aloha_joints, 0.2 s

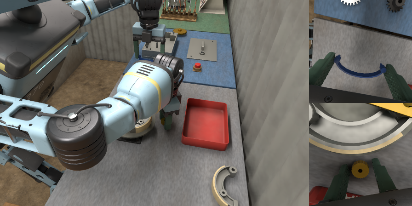R joints 124 11 -91 83 90 -90 -137, 540 -4 17, 1 -1 -100, -48 87 -1, 41. L joints 140 51 -88 120 -74 97 -20, 436 215 131, 0 0 -100, 100 -1 0, 86. Torso joints 294. Base. Camera 607 -519 548, -15 74 -66, 98 21 1
[2.445, 0.887, -1.539, 2.095, -1.293, 1.697, -0.348, 0.78, 2.168, 0.189, -1.581, 1.445, 1.564, -1.569, -2.392, 0.37, 0.294, 0.000, 0.000, 0.000]

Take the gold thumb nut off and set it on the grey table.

[2.445, 0.887, -1.538, 2.095, -1.292, 1.697, -0.348, 0.73, 2.168, 0.189, -1.581, 1.445, 1.564, -1.569, -2.392, 0.42, 0.294, 0.000, 0.000, 0.000]
